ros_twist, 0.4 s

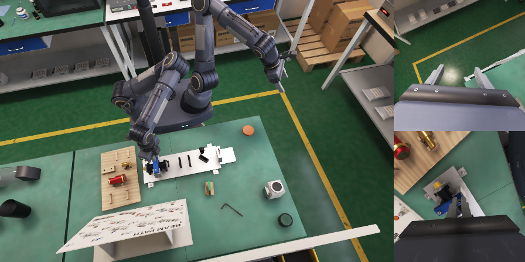R 365 -106 87, 0 1 -100, -88 48 0, 8. L 204 541 255, 21 50 -84, 87 -50 -8, 74. Base. Camera 820 74 1049, -50 4 -87, 18 98 -6

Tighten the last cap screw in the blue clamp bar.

right_twist: {linear: {x: 0.000, y: 0.002, z: 0.000}, angular: {x: 0.00, y: 0.00, z: -1.06}}
right_gripper: {position: 0.023}
left_twist: {linear: {x: 0.000, y: 0.000, z: 0.000}, angular: {x: 0.00, y: 0.00, z: 0.00}}
left_gripper: {position: 0.074}
cmd_vel: {linear: {x: 0.000, y: 0.000}, angular: {z: 0.000}}
